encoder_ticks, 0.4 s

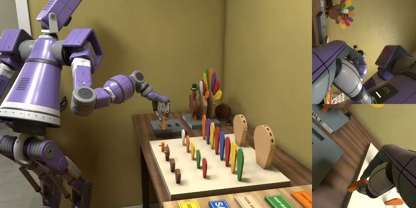R joints -31 21 61 137 23 -76 39, 138 -552 118, -14 -17 -98, 51 -85 8, 0, tips 15 36 124, 16 58 125, 6 44 66, -10 41 58. L joints -12 18 -13 109 130 -92 7, 104 34 179, -57 -44 70, -57 82 4, 96, tips 15 12 123, 21 -106 124, 4 -106 125, -13 -107 122. Torso joints 421. Base. Camera -1215 -1027 583, 90 34 -27, 35 -94 -3
1690,2284,2742,3609,2308,1181,2490,0,15,36,124,16,58,125,6,44,66,-10,41,58,1917,2252,1895,3294,3522,1003,2133,96,15,12,123,21,-106,124,4,-106,125,-13,-107,122,421,0,0,2048

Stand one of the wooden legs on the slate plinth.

1846,2447,2557,3619,2206,990,2621,0,16,48,120,18,49,121,6,45,62,-10,42,56,1917,2253,1895,3295,3522,1003,2133,96,15,12,123,21,-106,124,4,-106,125,-13,-107,122,421,0,0,2048
